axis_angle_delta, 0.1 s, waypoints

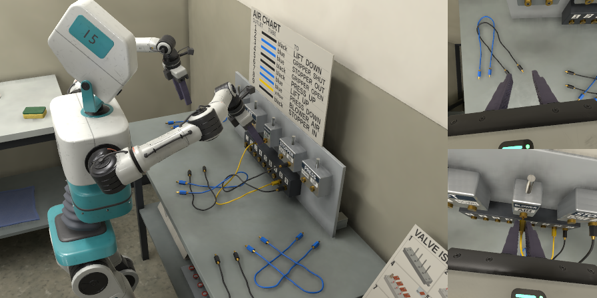R 646 -1 1036, 53 -1 -85, -1 -100 0, 14. L 479 351 1079, 28 4 -96, 14 -99 0, 47. Base. Camera -124 -1472 2010, 34 78 -52, 92 -39 1

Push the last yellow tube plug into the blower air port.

right position: 1.1 0.0 -0.1; rotation: 0.34 -0.36 0.87 1.0; gripper: 0.0
left position: 0.1 0.0 0.0
base: 0.0 0.0 0.0
